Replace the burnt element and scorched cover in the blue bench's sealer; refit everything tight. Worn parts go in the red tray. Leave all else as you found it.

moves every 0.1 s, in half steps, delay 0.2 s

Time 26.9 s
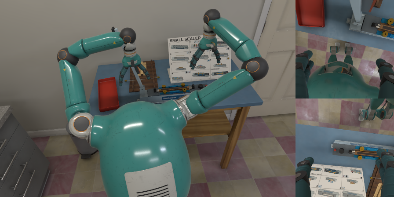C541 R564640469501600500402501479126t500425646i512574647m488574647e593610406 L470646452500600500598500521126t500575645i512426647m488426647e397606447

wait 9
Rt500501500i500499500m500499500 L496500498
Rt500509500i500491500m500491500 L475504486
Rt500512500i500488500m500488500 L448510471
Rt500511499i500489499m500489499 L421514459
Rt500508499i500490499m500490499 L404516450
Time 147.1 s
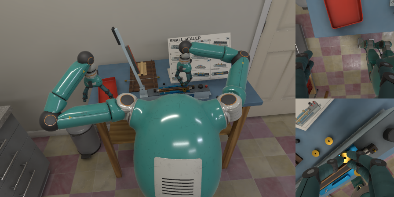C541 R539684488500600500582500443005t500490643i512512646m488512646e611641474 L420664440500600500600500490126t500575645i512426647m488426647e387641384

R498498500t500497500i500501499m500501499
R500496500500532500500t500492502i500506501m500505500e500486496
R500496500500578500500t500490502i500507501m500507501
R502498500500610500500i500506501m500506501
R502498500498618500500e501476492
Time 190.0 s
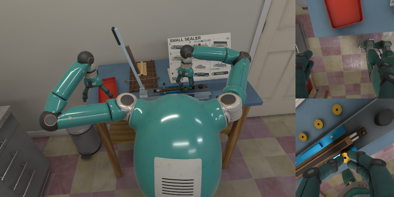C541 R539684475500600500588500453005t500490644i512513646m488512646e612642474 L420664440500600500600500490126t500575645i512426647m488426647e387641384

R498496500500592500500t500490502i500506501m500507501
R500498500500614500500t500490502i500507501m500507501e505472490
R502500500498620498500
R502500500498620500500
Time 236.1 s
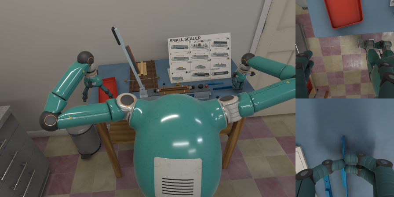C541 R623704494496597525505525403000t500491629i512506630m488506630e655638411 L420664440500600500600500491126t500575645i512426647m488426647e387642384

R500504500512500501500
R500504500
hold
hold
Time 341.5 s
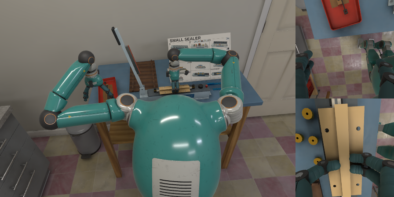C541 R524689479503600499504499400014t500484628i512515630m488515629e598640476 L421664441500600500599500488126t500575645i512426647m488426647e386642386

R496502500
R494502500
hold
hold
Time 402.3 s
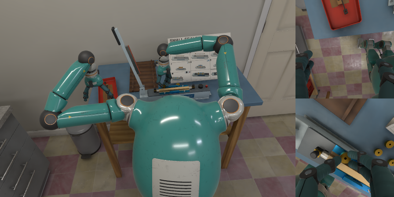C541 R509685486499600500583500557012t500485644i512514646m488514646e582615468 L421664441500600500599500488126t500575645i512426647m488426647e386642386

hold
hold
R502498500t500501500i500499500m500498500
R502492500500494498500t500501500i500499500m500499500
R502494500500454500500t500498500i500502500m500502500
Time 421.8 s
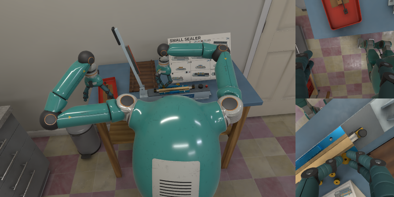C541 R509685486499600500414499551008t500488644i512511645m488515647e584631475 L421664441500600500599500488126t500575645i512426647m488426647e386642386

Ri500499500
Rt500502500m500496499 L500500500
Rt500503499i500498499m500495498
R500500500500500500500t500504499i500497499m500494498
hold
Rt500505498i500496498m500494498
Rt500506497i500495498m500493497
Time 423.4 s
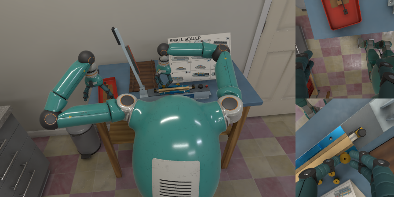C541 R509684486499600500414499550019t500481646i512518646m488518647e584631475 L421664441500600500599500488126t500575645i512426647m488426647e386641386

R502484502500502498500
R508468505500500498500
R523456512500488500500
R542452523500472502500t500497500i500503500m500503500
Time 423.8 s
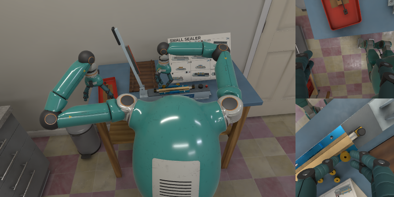C541 R509682486500600500414500551021t500480645i512518647m488519647e584630475 L421664441500600500599500488126t500575645i512426647m488426647e386642386

R567466540500454502500
R584490550502440500500t500498500i500503500
R581518549502442500500e564526494
R565542540502452500500e550530497
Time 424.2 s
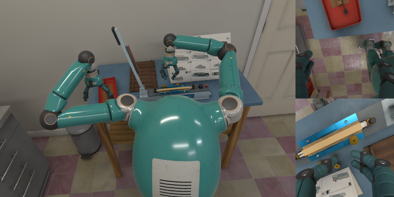C541 R521674493499600500404499528026t500478645i512520647m488521647e591629474 L421664441500600500599500488126t500575645i512426647m488426647e386641386

R540570525500470498500e536542502
R521590513500484498500e522550507
R506584506e511542507
R502560502
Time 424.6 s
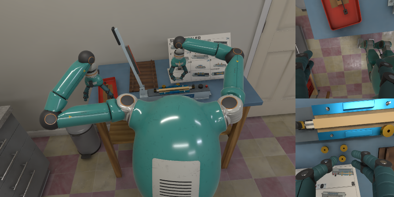C541 R532682500499600500400499499027t500477645i512522647m488521647e602636473 L421664441500600500599500488126t500575645i512426647m488426647e386641386

R500532500
hold
hold
hold
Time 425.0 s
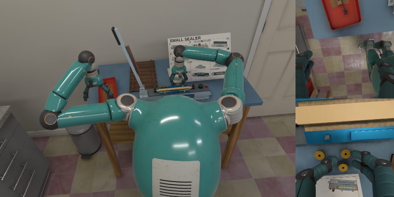C541 R533696500500600500400500496027t500477645i512522647m488521647e604643474 L421664441500600500599500488126t500575645i512426647m488426647e386641386

R498514498
R498528498
R498528500
R498518500
R500514500
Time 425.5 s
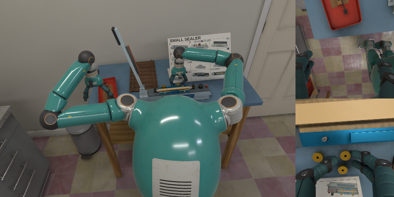C541 R533699500500600500400500496027t500477645i512522647m488521647e604645474 L421664441500600500599500488126t500575645i512426647m488426647e386641386

R500514500
hold
hold
Rt500504500i500496500m500495500
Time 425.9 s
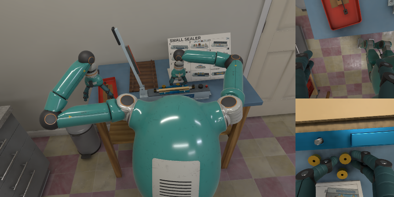C541 R533703500500600500400500496027t500477645i512522647m488521647e604647475 L421664441500600500599500488126t500575645i512426647m488426647e386641386

Ri500495500
Rt500504500i500495500m500494500
Rt500504500i500495500m500495500
Rt500501500i500499500m500499500
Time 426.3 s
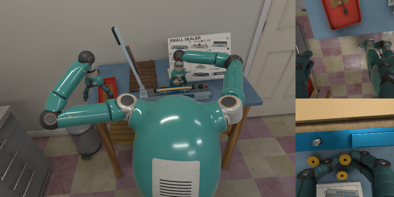C541 R533703500500600500400500496021t500480645i512519647m488518647e604647475 L421664441500600500599500488126t500575645i512426647m488426647e386641386

Rt500503499i500497499m500498499
Rt500507498i500495498m500495498
Rt500509496i500494497m500494497
Rt500508497
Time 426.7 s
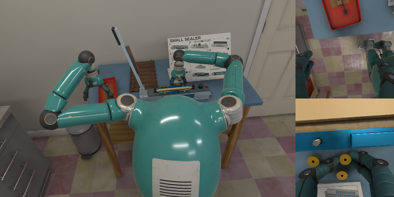C541 R533703500500600500400500496018t500481646i512517647m488516647e604647475 L421664441500600500599500488126t500575645i512426647m488426647e386641386

Rt500509497i500493498m500493498
Ri500492498
Rt500508497
hold
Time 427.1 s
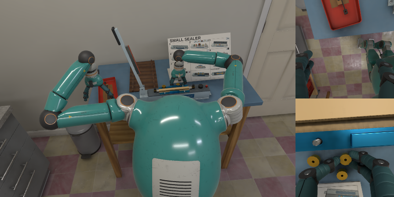C541 R533703500500600500400500496016t500483645i512517646m488515646e604647475 L421664441500600500599500488126t500575645i512426647m488426647e386641386

R500498500
R500486500
R500466500
R500442498500498500500
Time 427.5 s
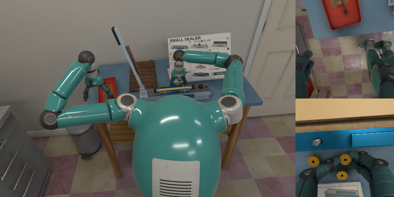C541 R533703500500600500400500496015t500483645i512516647m488515647e604647475 L421664441500600500599500488126t500575645i512426647m488426647e386641386

R495424492500496500500
R483422479500488500500e482452495
R467432462498478500500
R452452443498468500500
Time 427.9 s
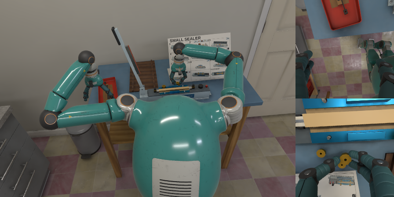C541 R532689499500600500400500494015t500483645i512516647m488515647e603641474 L421664441500600500599500488126t500575645i512426647m488426647e386641386

R439470428498460500500
R433480422498458500500
R435486426498458500500
R448490439496466500500
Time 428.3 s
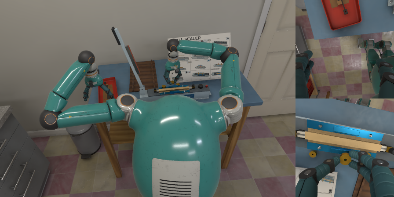C541 R521680486500600499405500469015t500483645i512516647m488515647e596635475 L421664441500600500599500488126t500575645i512426647m488426647e386641386

R463492456496476500500e466492502
R482496477498488502500e484492499
R495500492
R500500500500500500500
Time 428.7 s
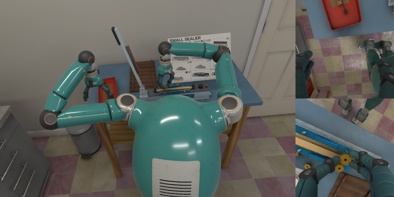C541 R510678474500600497414499448015t500483645i512516647m488515647e585633476 L421664441500600500599500488126t500575645i512426647m488426647e386641386

hold
R500502500
R500504500
R500508500
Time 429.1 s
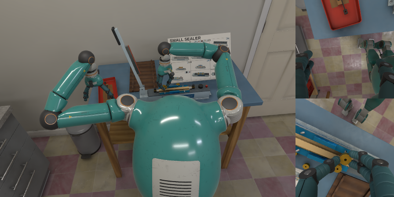C541 R510678474500600497415499448015t500483645i512516647m488515647e584632476 L421664441500600500599500488126t500575645i512426647m488426647e386642386

R498510500
R498510500498500500500
R498508500
R498508502
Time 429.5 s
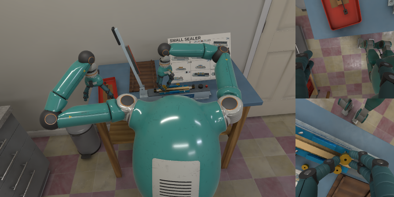C541 R510679474500600497415499448015t500483645i512516647m488515647e584633476 L421664441500600500599500488126t500575645i512426647m488426647e386642386

R500510500
R500510500
R500510500
R500510500
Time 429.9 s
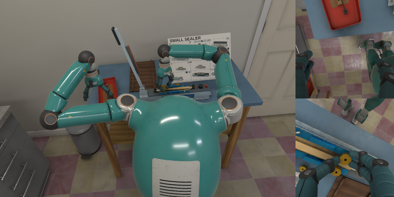C541 R510682474500600496415498448015t500483645i512516647m488515647e584634477 L421664441500600500599500488126t500575645i512426647m488426647e386642386

R500510500
R500510500
R500510500
R500510500
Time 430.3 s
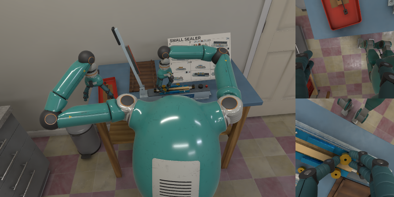C541 R510683474500600496415498448015t500483645i512516647m488515647e584636477 L421664441500600500599500488126t500575645i512426647m488426647e386642386

R500510500
R500510500
hold
R500500500
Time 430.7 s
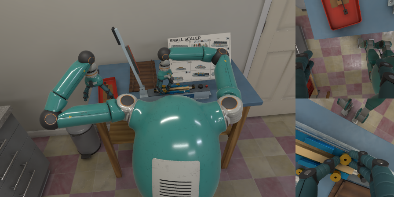C541 R510686474500600496415498448015t500483645i512516647m488515647e584637477 L421664441500600500599500488126t500575645i512426647m488426647e386642386

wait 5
R500500502500514500500
R500500502500532500500
R502500500500552498500
R502500500500562498500
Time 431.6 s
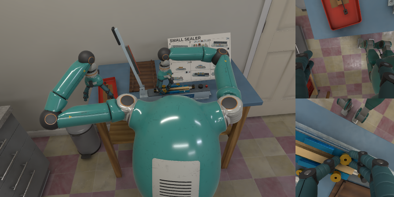C541 R510686474500600496413498451015t500483645i512516647m488515647e585637477 L421664441500600500599500488126t500575645i512426647m488426647e386642386

R500500500500544500500
hold
hold
hold
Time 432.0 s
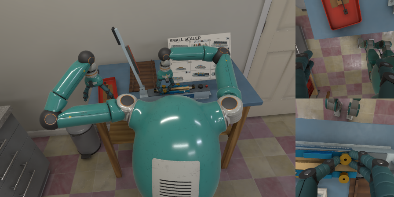C541 R510686474499600497401498486015t500483645i512516647m488515647e586635477 L421664441500600500599500488126t500575645i512426647m488426647e386642386

R500490500502500498500t500506498i500494498m500496499
R500480500506492498500t500502499i500498499m500499499
R498482500506450500500t500499500i500501500m500501500e494492498
R500492500502406500500t500497500i500503500m500503500e492512505
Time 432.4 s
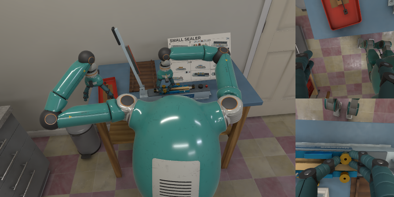C541 R510685474499600498401499486016t500483645i512517647m488515647e585635477 L421664441500600500599500488126t500575645i512426647m488426647e386642386

R500500500500386500500t500496501i500505501m500506501e492520507
R498502502502380502500t500497501m500505500
R498502500502380502500t500498501i500502500
R498500500500380502500t500499500i500499499m500499499e496516504
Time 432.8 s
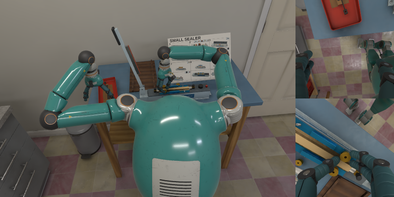C541 R510683474500600499424500435019t500481645i512518647m488517647e584636477 L421664441500600500599500488126t500575645i512426647m488426647e386641386

R498500500500380502500t500503499i500496499m500495499e500492498
R500500500502380502500t500502500i500498500m500498500
R498500498502380502500t500503499i500498499e498500500
R498502500500382500500t500499500i500501500e496492498
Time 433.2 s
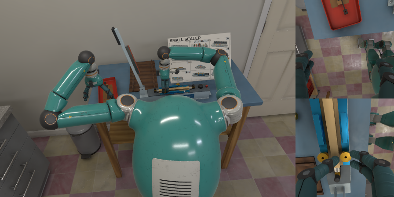C541 R509683474500600500515500401019t500481645i512518646m488517646e583639478 L421664441500600500599500488126t500575645i512426647m488426647e386642386

R498498500500382500500t500499500
R500502500500388502500e494518504
R500508500500428502500t500502500i500498500m500498500
R500514498t500502501
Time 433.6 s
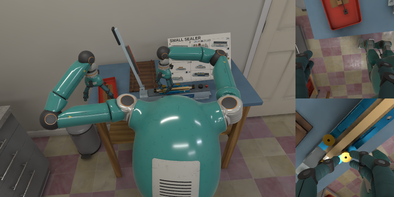C541 R509683474501600499585499448019t500481645i512518646m488517646e582639478 L421664441500600500599500488126t500575645i512426647m488426647e386642386

Rt500503500i500496500m500496500
R500506500t500501500i500496500m500501500
Rt500503499i500499500m500498500
Rt500507497i500496498m500495498
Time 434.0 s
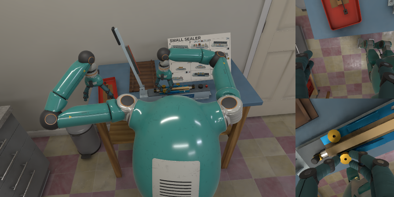C541 R509685474500600499594500467016t500483645i512516647m488517647e582642479 L421664441500600500599500488126t500575645i512426647m488426647e386642386

Rt500510496i500494497m500491497
R500502502500508500500m500492497
R500500502500548500500t500506498i500496499m500495498
R500500502500594498500t500506498m500494498e504482496
R502500502500616498500
R502500502500620498500i500495498e506476494
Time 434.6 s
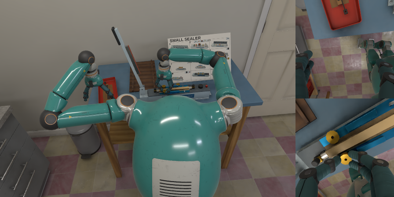C541 R509685474500600499588500453014t500484645i512515646m488516646e583642479 L421664441500600500599500488126t500575645i512426647m488426647e386642386

R502500500500618498500
R502500500500618498500e507470491
R502500500498620500500
R500500500498620500500
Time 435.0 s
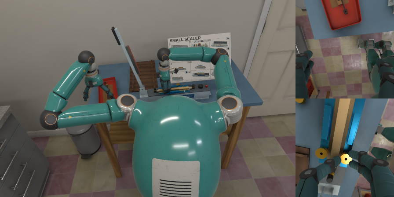C541 R509685474500600500521500402014t500484645i512516646m488516646e584637477 L421664441500600500599500488126t500575645i512426647m488426647e386642386

R500500500498620498500e501472490
R500500498498620498500
R500500498500620498500t500507498i500494498
R500500498500618500500t500508497m500493498e501470488
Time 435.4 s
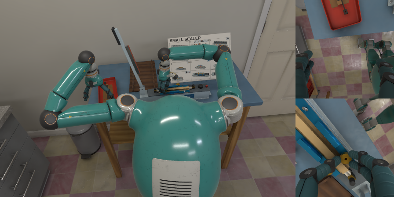C541 R510685474500600500437500422014t500484645i512516646m488515646e585630475 L421664441500600500599500488126t500575645i512426647m488426647e386642386

R498500500498618500500t500510497i500493498
R498500500498620500500t500506498i500496499m500496499e499468486
R498500500498620498500t500507498
R498500500500622498500t500509497i500496499m500495499
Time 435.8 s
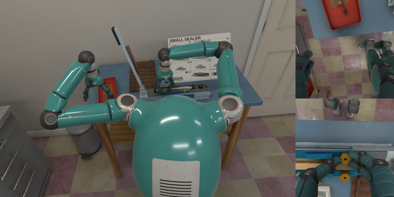C541 R510685474500600500400500499014t500483645i512515646m488515646e585624473 L421664441500600500599500488126t500575645i512426647m488426647e386642386

R498500500500620500500t500510496i500495498m500494498e497466482
R498500500498620500500t500511496i500495498
R498500500498618500500e493466480
R498500500498620498500t500509496i500496498m500495498
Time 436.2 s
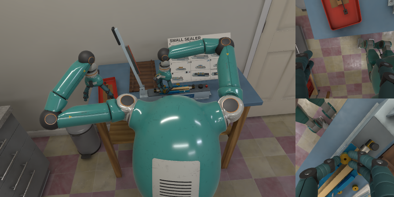C541 R510685473500600500437500578014t500483645i512514646m488514646e584617469 L421664441500600500599500488126t500575645i512426647m488426647e386642386

R498500500500620498500t500510496i500495498m500494498e488462477
R498500502500620500500t500508497i500496499m500495498
R498498502500620500500t500509497i500495499m500494498e486462473
R498498502498610500500t500510496i500494498
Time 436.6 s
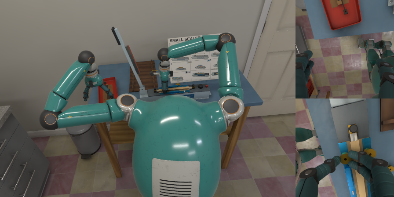C541 R510685473501600499521500598014t500484645i512515646m488515646e583610465 L421664441500600500599500488126t500575645i512426647m488426647e386641386

R498500502500570500500m500493498
R498500502500526500500m500493497
Rt500507497i500495498
Rt500508497i500494498m500492497
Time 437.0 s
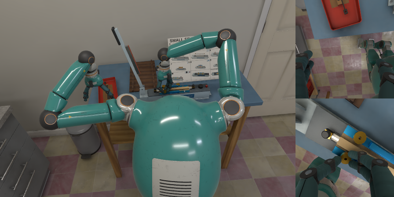C541 R510685473500600500581500558013t500485645i512515646m488515646e580603460 L421664441500600500599500488126t500575645i512426647m488426647e386641386

R500500500t500506498i500496499m500494498
R500492500t500502499i500499499m500498499
R502486500500490500500t500499500i500501500m500501500e509510507
R502492500500448500500t500497500i500503500m500503500e518548535
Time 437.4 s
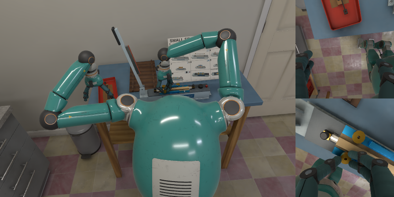C541 R510685473500600500583500556013t500485645i512515646m488515646e580603460 L421664441500600500599500488126t500575645i512426647m488426647e386641386

R502498500500406500500t500495501i500505501m500505501e519560543
R502502502502386500500t500496501
R502500500502382500500t500497501
R502502498502380500500i500502500e505536520
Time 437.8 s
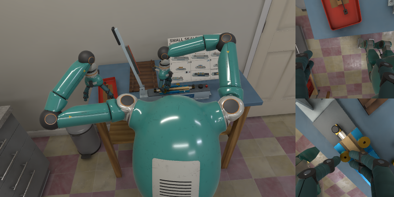C541 R510683474500600500548500588018t500482645i512517646m488518646e584611466 L421664441500600500599500488126t500575645i512426647m488426647e386642386

R502500500500380502500i500501500m500499500
R500500500500382502500t500504499i500497499m500497499e503532516
R500500502500380502500t500501500i500498500m500498500
R500500500502380500500t500503499i500498500m500497499e501528514
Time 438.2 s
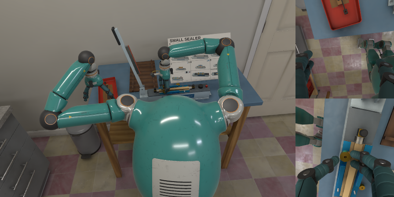C541 R510683474500600500462500592021t500480645i512519646m488518647e585619470 L421664441500600500599500488126t500575645i512426647m488426647e386642386

R502502502502382500500t500499501i500500501m500500501
R500502502500380502500e499528512
R500502502500382502500m500501500
R500500500502380502500
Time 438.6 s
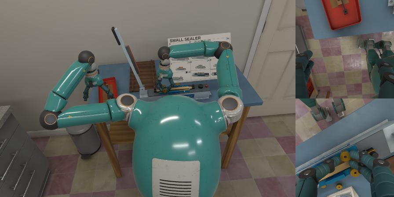C541 R510683474500600500404500529018t500482645i512517646m488517647e585626473 L421664441500600500599500488126t500575645i512426647m488426647e386641386

R500500500502380500500e495524508
R498500502500380500500
R498500502500380502500
R498500500500382502500e495526508
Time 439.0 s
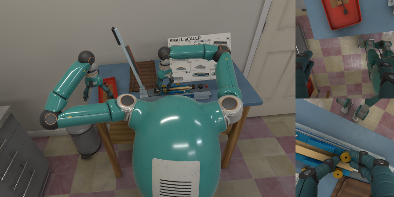C541 R510683474500600500418500443019t500481646i512517647m488517646e585632476 L421664441500600500599500488126t500575645i512426647m488426647e386642386

R500500500502380502500
R498500500502380502500e496522506
R498502500502380500500e492510503
R498500500500380500500e496492498
